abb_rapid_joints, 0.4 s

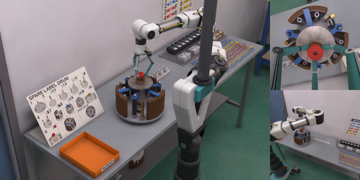R joints 116 53 -104 126 106 -87 26, 469 -192 262, -2 0 -100, 71 70 -1, 39, tips 0 -25 199, 22 14 199, -24 13 199. Torso joints 399. Base. Camera -717 1335 1463, 52 -65 -56, -78 -63 1
MoveAbsJ [115.7,52.9,-103.7,126.0,106.3,-87.1,26.5], vmax, fine, tool0;
g_MoveTo 39.5;
Set_thumb [0.0,-25.0,198.8];
Set_index [22.2,14.3,198.7];
Set_middle [-23.6,13.0,199.0];
Set_torso [399.1];
Set_base [0.0,0.0,0.0];

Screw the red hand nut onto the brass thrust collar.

MoveAbsJ [119.6,51.7,-108.5,126.1,107.6,-84.1,88.0], vmax, fine, tool0;
g_MoveTo 24.8;
Set_thumb [0.0,-8.8,194.5];
Set_index [-0.9,2.6,190.7];
Set_middle [3.3,-1.1,189.8];
Set_base [0.0,0.1,0.0];
